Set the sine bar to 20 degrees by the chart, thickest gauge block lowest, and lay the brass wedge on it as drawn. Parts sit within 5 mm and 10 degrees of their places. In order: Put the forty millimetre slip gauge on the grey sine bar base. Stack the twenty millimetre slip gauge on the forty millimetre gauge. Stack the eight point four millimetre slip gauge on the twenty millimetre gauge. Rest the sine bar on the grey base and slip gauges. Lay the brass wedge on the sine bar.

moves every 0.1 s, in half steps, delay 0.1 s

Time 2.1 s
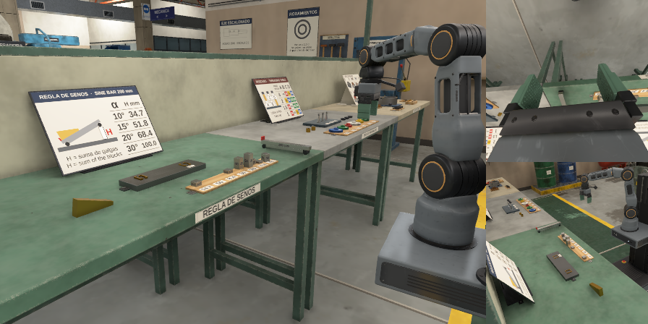C516 R607544548500600500446500416094e627489466

hold
B501500504
B502500514
B505500529
R499500499 B507500544
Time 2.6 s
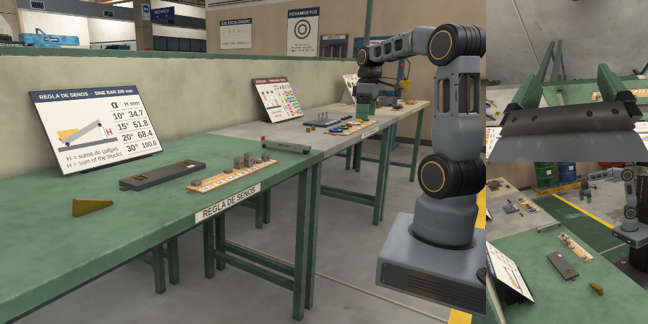C516 R605544547500600500448500414094e627489466

B509500557
B511501566
R499500499 B512501572
R497500500 B512501575
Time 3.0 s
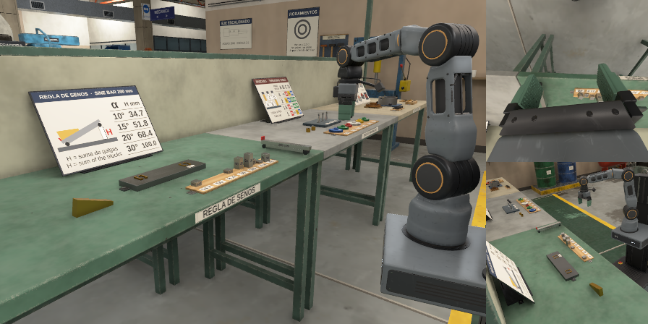C516 R585544541500600500464500407094e621489465

B512501576
B512501574
B512501569
B511501561
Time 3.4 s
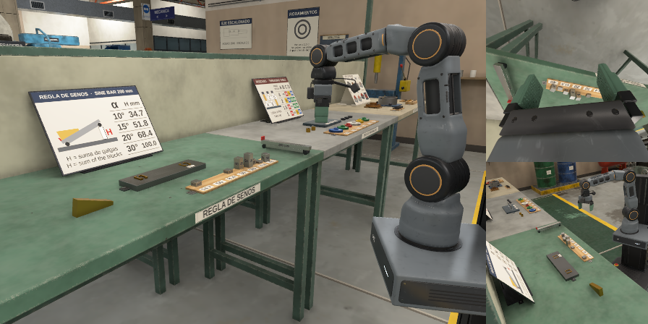C516 R561544529500600500485500401094e613489463

B508500549
B506500535
B504500521
R501500501 B503500508
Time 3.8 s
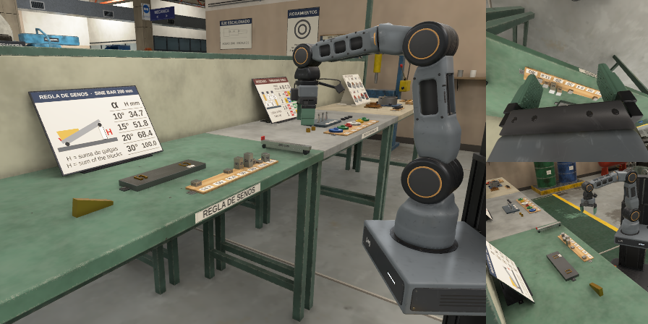C516 R548544518500600500498500400094e608489460

B508500497
B520500488
B533500481
R496502501 B545499474
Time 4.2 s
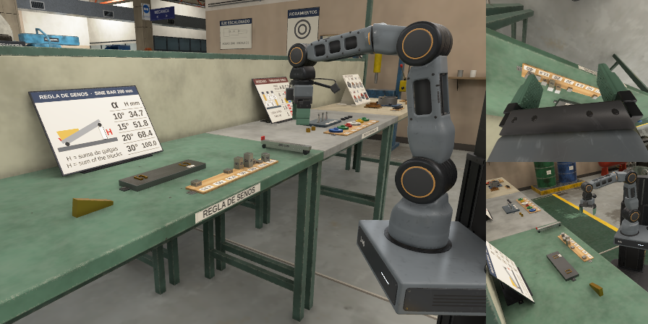C516 R543544520500600500497500400094e603489460

B553499469
B560498466
B564498465
B567498464
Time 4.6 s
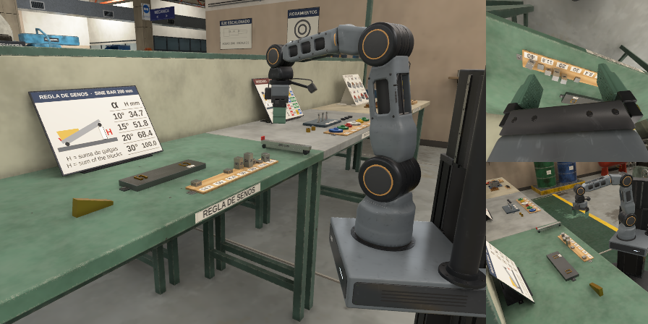C516 R527544529500600500488500401094e583489463

B565498467
B560498468
B553498472
B544499477
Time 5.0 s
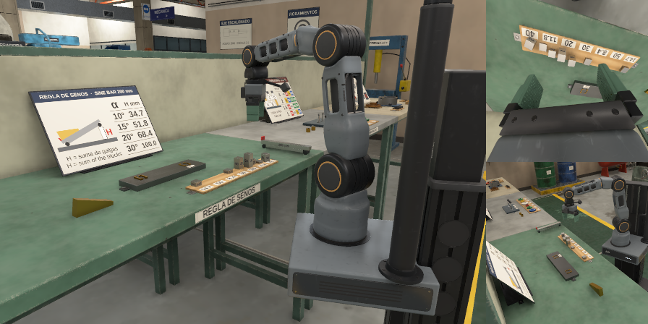C516 R509544540500600500478500402094e558489470

B533499484
B520500490
hold
hold
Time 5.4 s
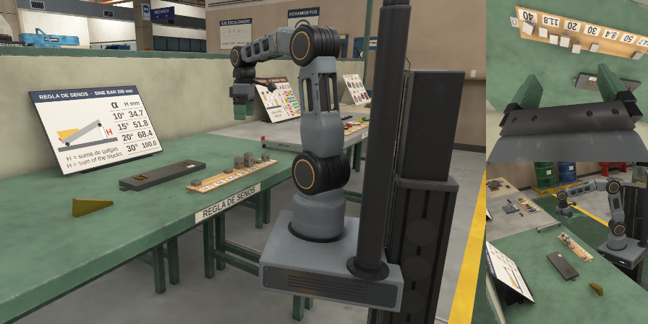C516 R501544546500600499474500404094e544489474

hold
hold
hold
hold
R496514496500486500460
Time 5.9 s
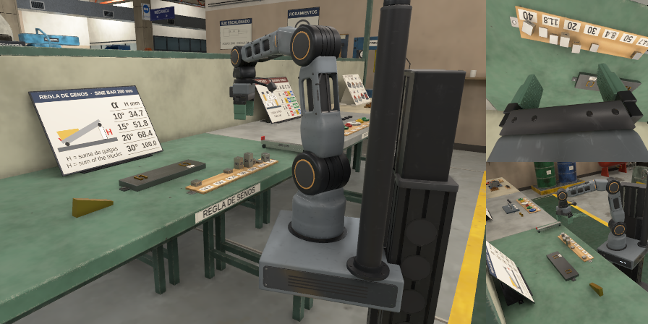C516 R501544546500600500474500403094e544489474

R491528492500470500460
R490534490500454500460
R491536489500446500500
R491536489500438500460
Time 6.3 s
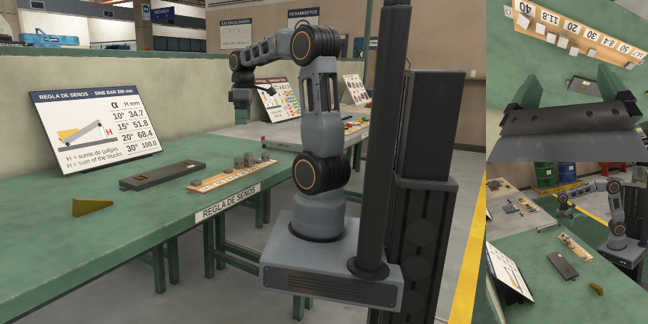C516 R500549545500600499493499400091e544489474

R490536487500434500468
R489536489500432500500
R490538490500432500500
R491538492501432501500
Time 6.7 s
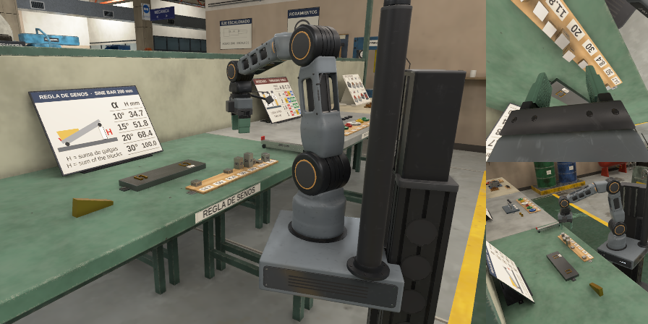C516 R498557542500600499539499408055e543489474

R493538490500436500500
R493536490500446500500
R493536493500456500500
R494532494500472500500
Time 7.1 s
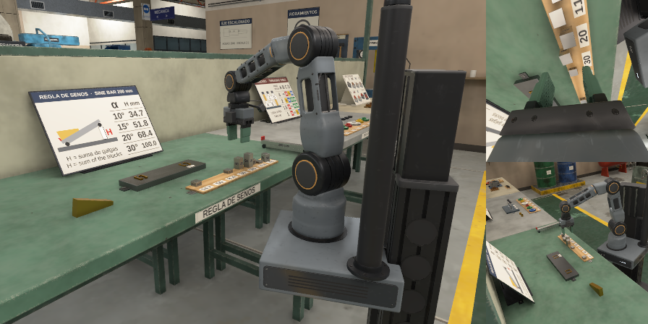C516 R496565540500600500576500435050e542490475

R496526496500486500500
R500516497
R500506500
R500502500
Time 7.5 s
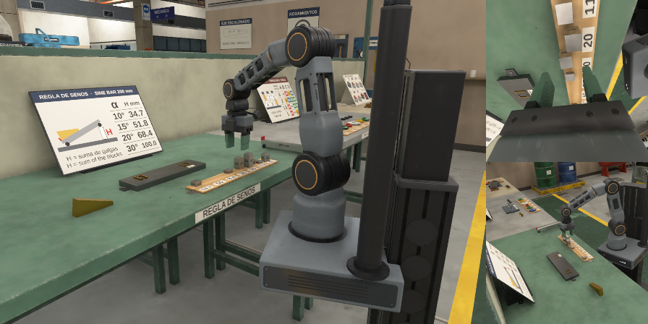C516 R495570540500600500584500446050e541490476

hold
hold
hold
R500514500
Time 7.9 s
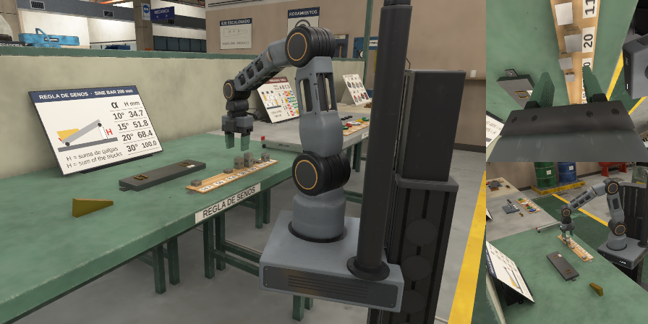C516 R495570540500600500584500446050e541490477

R500528500
R500542500
R500546500
R500544500
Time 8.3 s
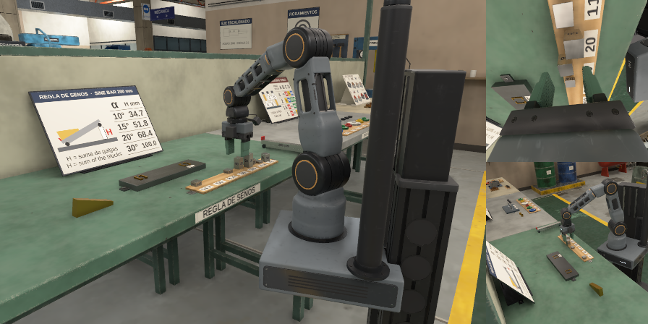C516 R495577540500600500584500446050e540490478

R500538500501500501490
R500528500
R500520500
R500510500
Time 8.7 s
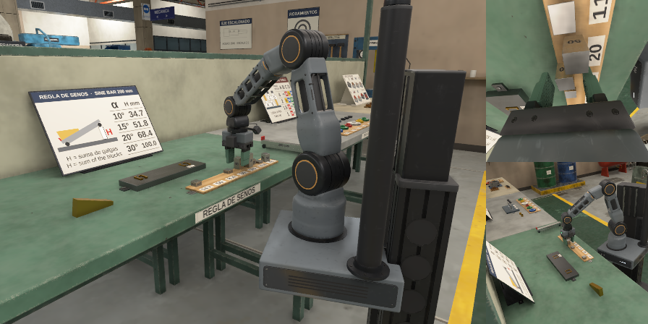C516 R495584539500600500584500446050e538491481

hold
R500500500
R500500500500500500460
hold
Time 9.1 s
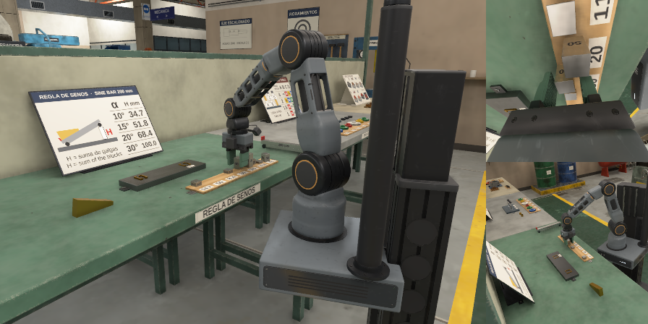C516 R495585540500600500584500446036e538491481

hold
hold
R500498500
R500486500
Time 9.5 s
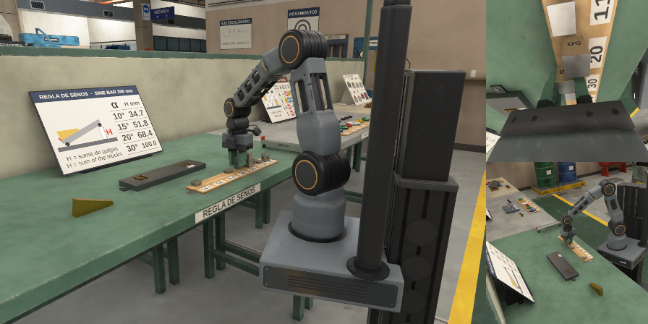C516 R495585540500600500584500446024e538491481

R500470500
R500462500
R501464501
R501478501
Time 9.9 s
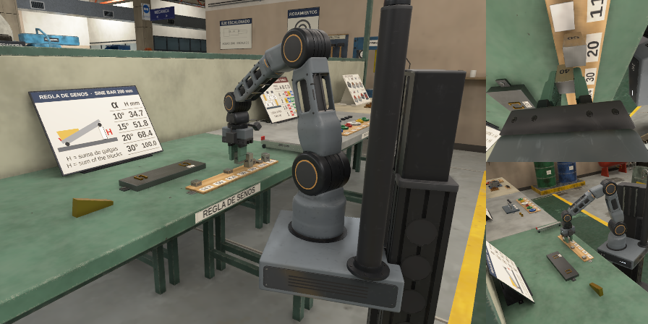C516 R495579539500600500584501446024e539491479

hold
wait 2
R500498500
R484496499
R460496500
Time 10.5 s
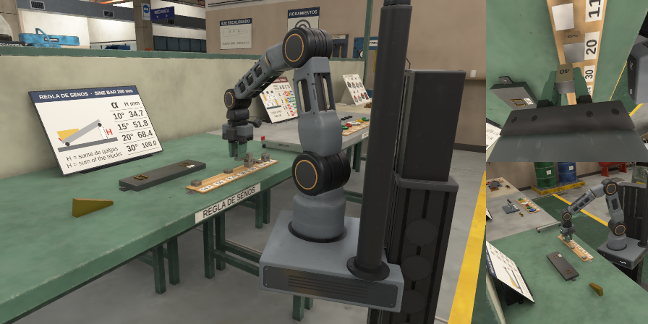C516 R495578540500600500584500446024e540491479

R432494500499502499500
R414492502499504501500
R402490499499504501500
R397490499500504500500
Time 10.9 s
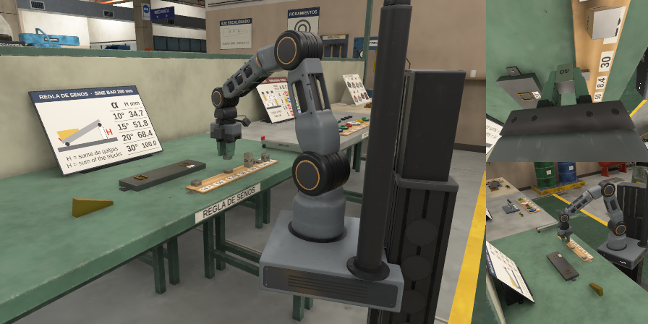C516 R483576540500600500583500444024e534492483

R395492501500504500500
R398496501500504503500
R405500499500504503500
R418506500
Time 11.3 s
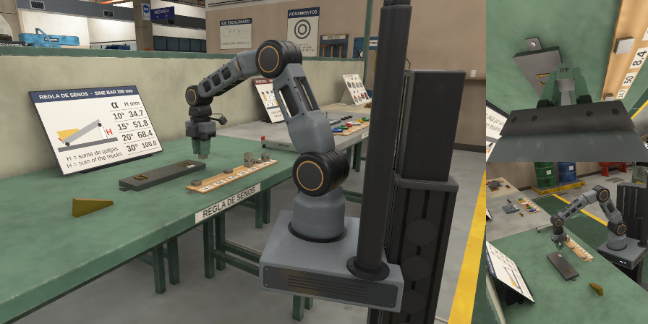C516 R461575540500600499582500442024e522498489

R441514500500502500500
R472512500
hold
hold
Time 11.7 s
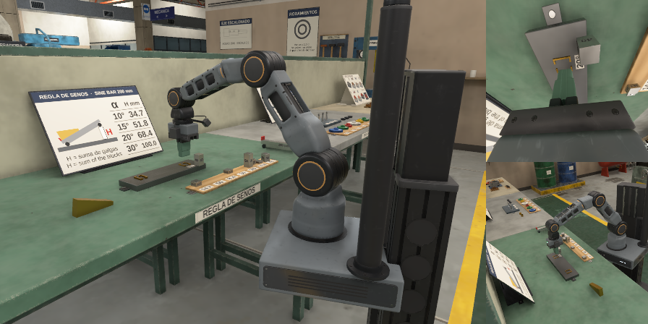C516 R449577540500600499581499441000e513504492

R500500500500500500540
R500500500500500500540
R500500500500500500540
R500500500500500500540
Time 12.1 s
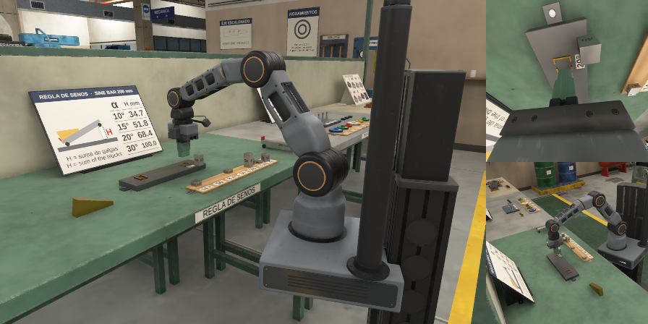C516 R449577540500600499581500441000e513504492

R500500500500500500540
R500500500500500500540
R500500500500500500535
hold
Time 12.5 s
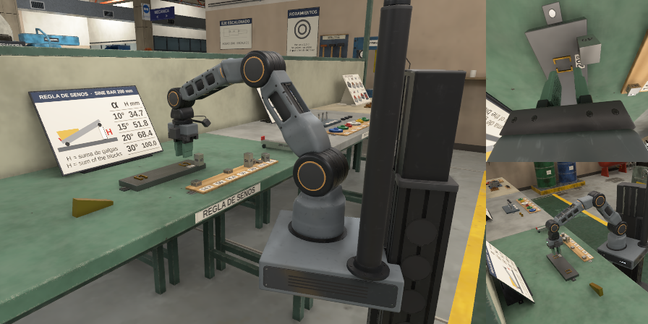C516 R449577540500600499581500441029e513503492

hold
hold
hold
hold
R500486500
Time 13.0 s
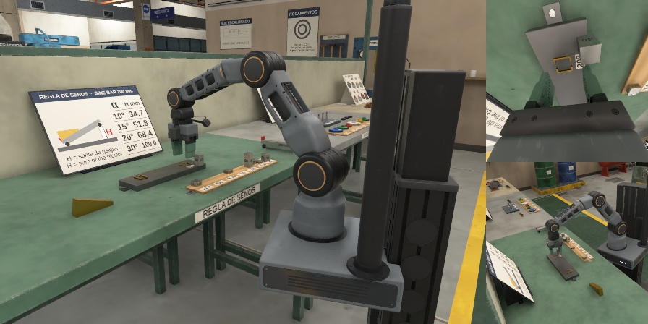C516 R449577540500600499581500441050e513504492

R503472500
R517464503500498500500
R534468505
R547480507500498500500
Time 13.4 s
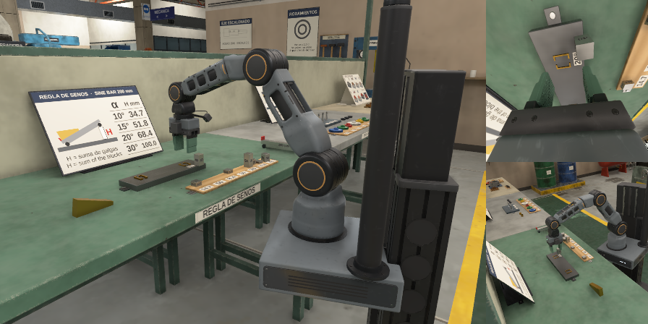C516 R451571541500600499581500441050e515502491

R551494508
R541504507500498500500
R527508504
R513508501
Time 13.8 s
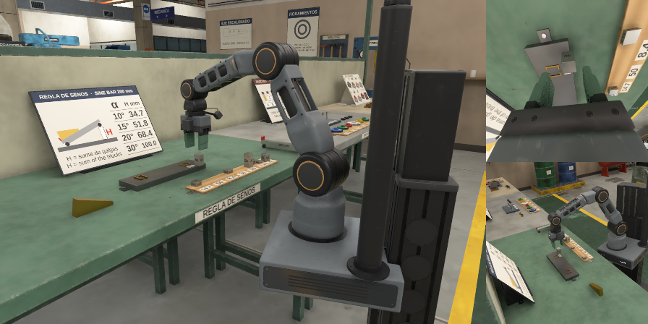C516 R460570542500600499582500442050e521498489

hold
R500502500
hold
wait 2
R500516500
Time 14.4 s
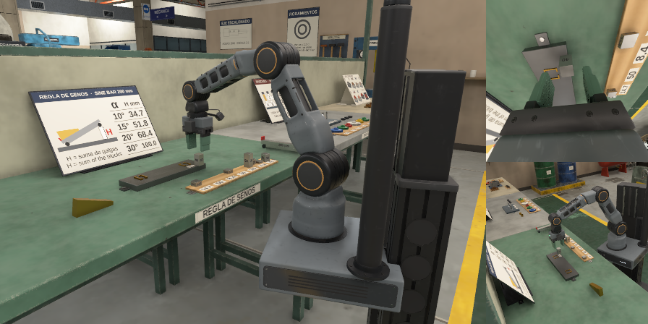C516 R461571542500600499582500442050e522498489

R501532501
R500542503
R499540501500502500490
R500532500
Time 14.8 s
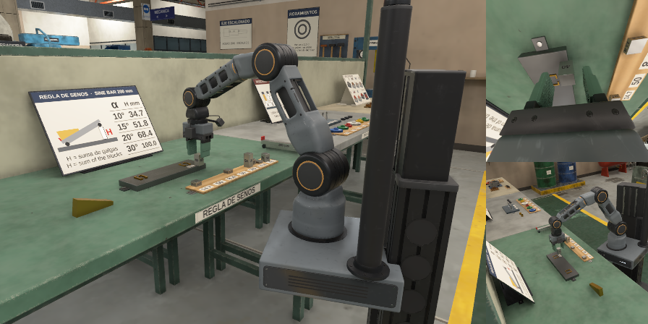C516 R461578542500600499582500442050e521499490

R500522500
R501512499
hold
R500500500
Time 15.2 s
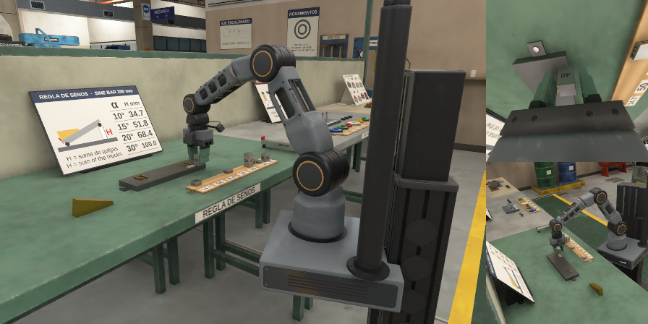C516 R461582542500600499581500442040e519500491

R500500500500498500460
R500500500
R500500500500500500500
hold
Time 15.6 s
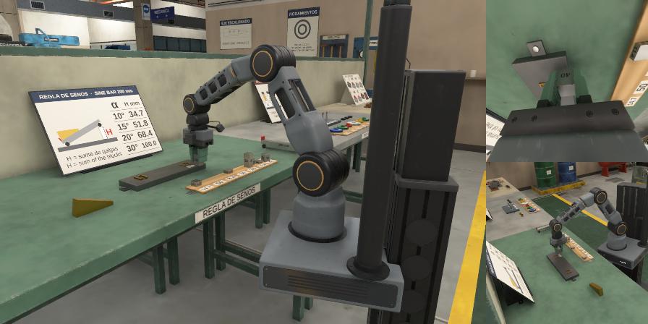C516 R461582542500600499582500442024e519500491

R500498500
R500490500
R500480500
R500474500
R500474500
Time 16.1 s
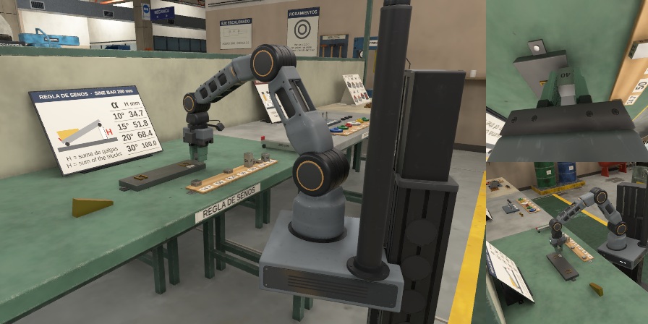C516 R461580542500600499582500442024e520500491

R500482500
hold
hold
hold
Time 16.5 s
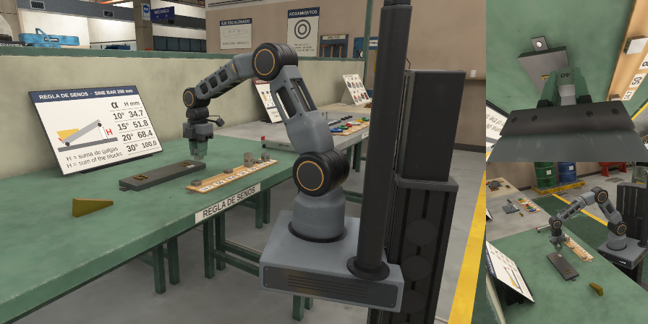C516 R461577542500600499582500442024e521499490

R477494500
R455490500500502500500
R445496499
R448502499500502500500
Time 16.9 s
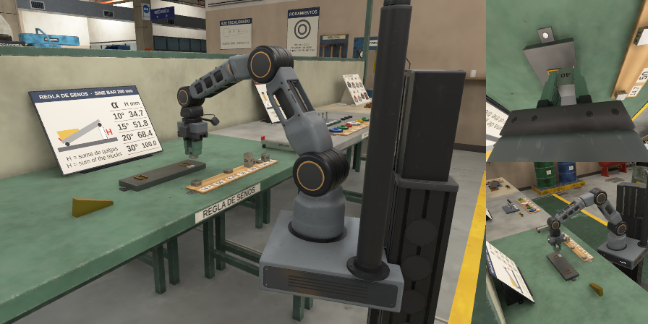C516 R455576542500600499581500441024e518500491

R462510499
R480516500
R494512500
hold
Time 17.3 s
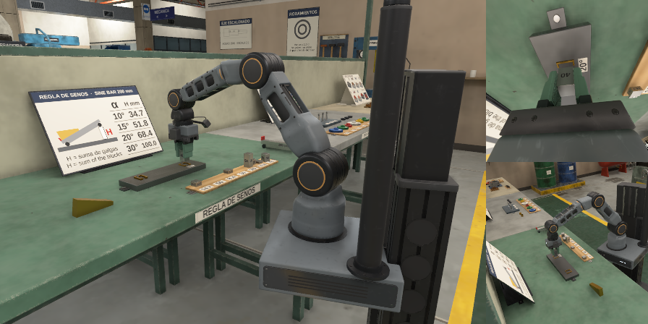C516 R448578542500600499581499441024e512504493

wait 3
R500500500
hold
hold
R500498500
hold
hold
R500504500
R500508500
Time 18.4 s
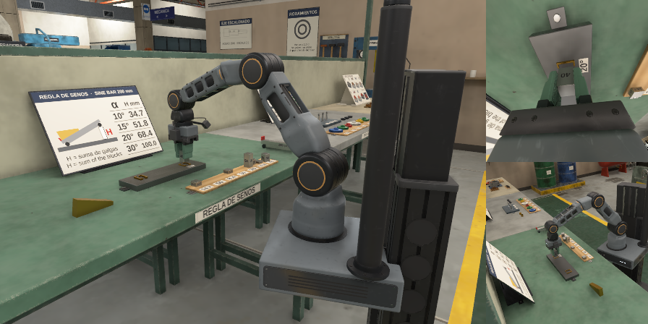C516 R448578542500600499581500441024e512505493

R501512501
R501512501
R500510500
R500508500
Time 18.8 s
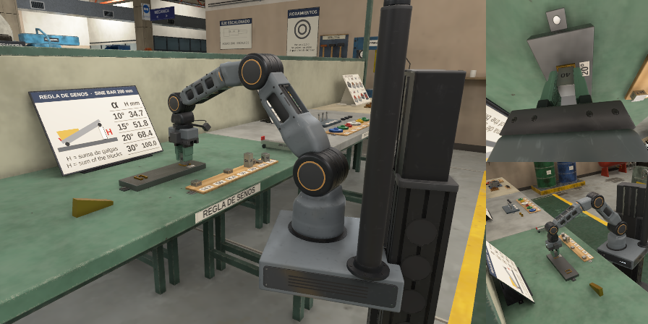C516 R448581543500600499581500441024e512505494

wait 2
R500500497
R500496497
hold
R500500500
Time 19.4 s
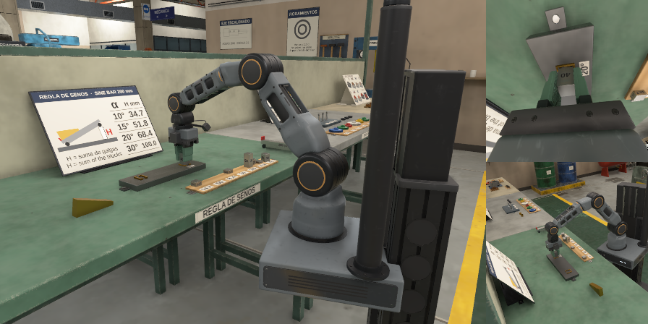C516 R448581542500600499581500441024e512505494

R500506500
R500508500
hold
hold
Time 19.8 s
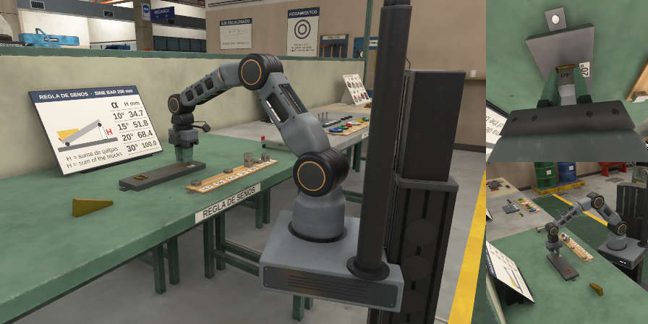C516 R448582542500600499581500441024e512505494

hold
R500500500500500500520
hold
hold
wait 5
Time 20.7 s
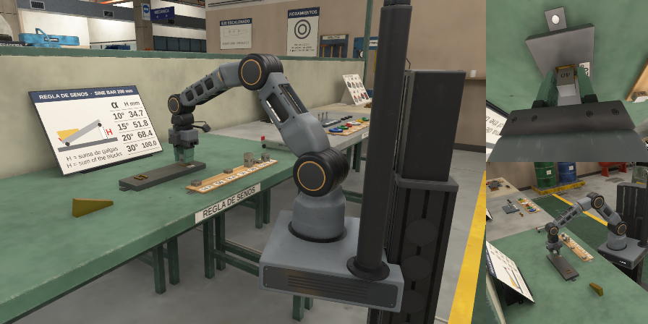C516 R448582542500600499581500441039e512505494

hold
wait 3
R507474501500500500506
R516446504
R540430508
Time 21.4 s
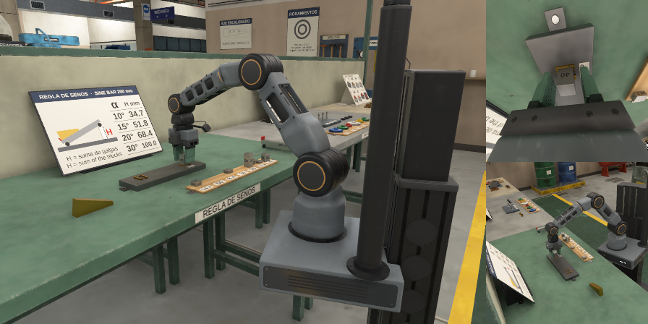C516 R449580542500600499581499441044e512505494

R564436515
R585452519
R596470522
R601484523
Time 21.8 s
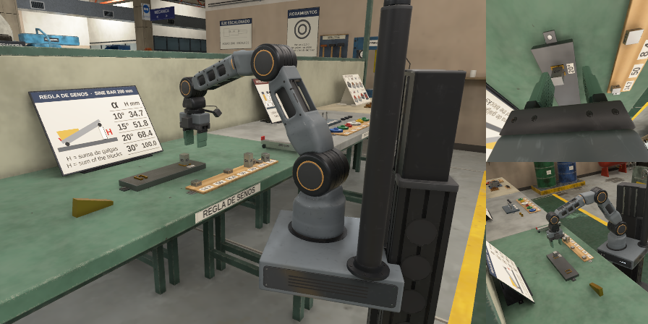C516 R461567545500600500581500441050e522498490

R603490523501502499500
R606492523
R605494525
R605502525
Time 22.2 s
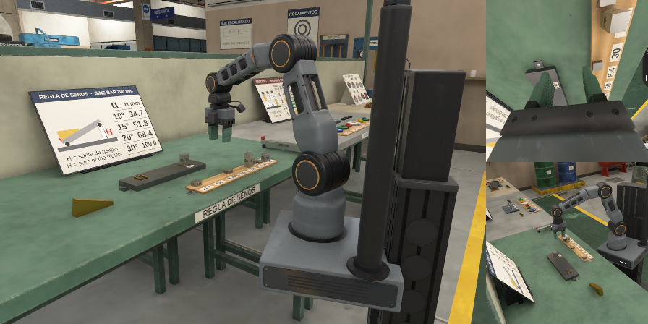C516 R482565549500600500580500440050e533493486

R601510523
R586524521
R565536517
R541538510
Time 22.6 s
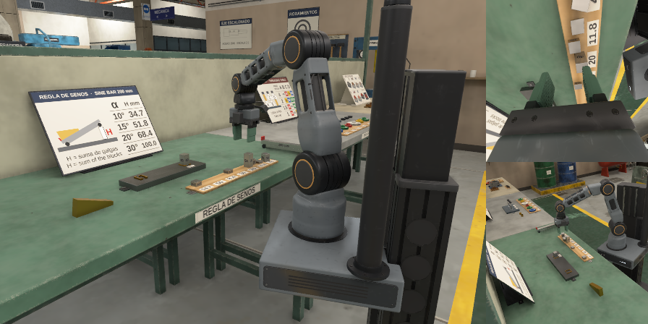C516 R503567554499600500580501440050e540491483

R518530504
R504518501
R500508500
R500502500
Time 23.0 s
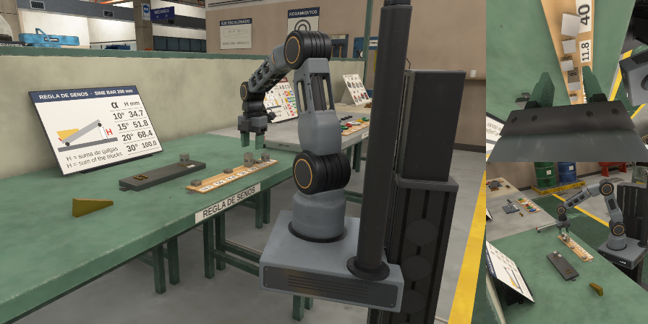C516 R508573555500600500580500440050e541492484

hold
hold
R501518501500498500500
R501536501
R500546500
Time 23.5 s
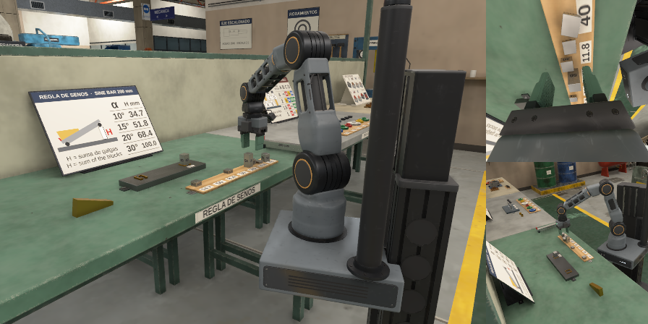C516 R508575555500600500581500441050e541492485

R500546500499500501490
R500538500
R500528500
hold
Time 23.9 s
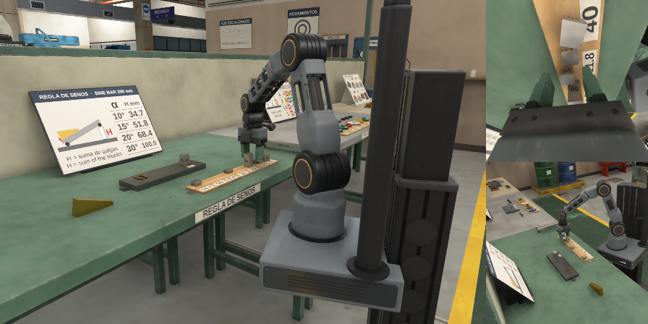C516 R508584555499600499581500441050e539493488

R500504500
hold
R500500500500500500460
hold
